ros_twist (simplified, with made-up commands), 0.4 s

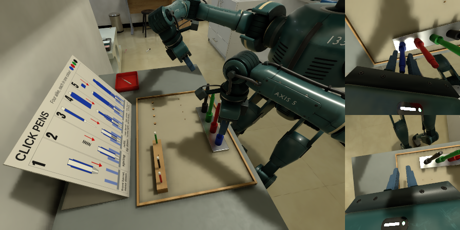R 376 -260 181, -51 15 -85, 29 96 0, 20. L 439 8 108, 0 0 -100, -76 -65 0, 27. Base. Camera 737 210 503, -34 -61 -72, -85 52 -3

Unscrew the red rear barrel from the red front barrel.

right_twist: {linear: {x: 0.000, y: 0.000, z: 0.000}, angular: {x: 0.00, y: 0.00, z: 0.00}}
right_gripper: {position: 0.020}
left_twist: {linear: {x: -0.002, y: -0.001, z: 0.079}, angular: {x: 0.00, y: 0.00, z: -0.12}}
left_gripper: {position: 0.027}
cmd_vel: {linear: {x: 0.000, y: 0.000}, angular: {z: 0.000}}
